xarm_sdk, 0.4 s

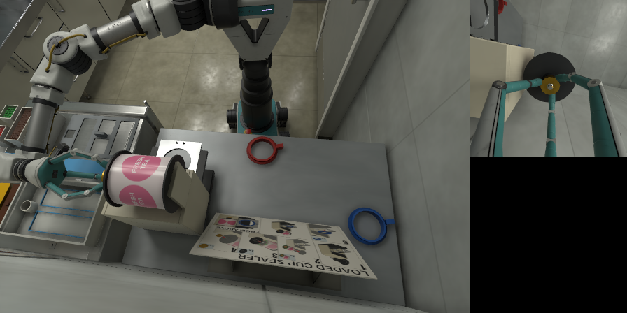R 606 -367 343, 11 99 0, 32 -4 95, 33, tips 0 -21 197, 26 7 198, -13 16 198. Base. Camera 801 -5 887, -41 -9 -91, -2 100 -9
arm.set_servo_cartesian([606.0, -367.1, 342.5, 90.1, -18.6, 173.4])
arm.set_gripper_position(162)
arm.move_thumb(0.0, -21.5, 197.3)
arm.move_index(26.1, 7.1, 198.4)
arm.move_middle(-12.8, 16.1, 198.0)
base.move(0.0, 0.0, 0.0)

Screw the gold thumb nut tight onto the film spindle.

arm.set_servo_cartesian([602.2, -368.0, 344.3, 90.0, -21.7, 173.9])
arm.set_gripper_position(146)
arm.move_thumb(0.0, 10.1, 185.3)
arm.move_index(-28.0, -6.6, 174.4)
arm.move_middle(20.0, -16.0, 176.9)
base.move(0.0, 0.1, 0.0)
